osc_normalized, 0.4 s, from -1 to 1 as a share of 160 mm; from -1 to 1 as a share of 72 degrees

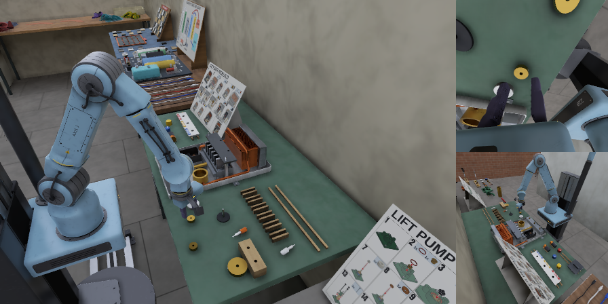R 394 -150 54, 0 0 -100, -87 -50 0, 38. Base. Camera 284 -844 772, 30 77 -57, 92 -38 -3

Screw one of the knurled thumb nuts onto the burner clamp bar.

[0.000, 0.000, -0.052, 0.000, 0.000, 0.000, -0.06, 0.000, 0.000, 0.000]
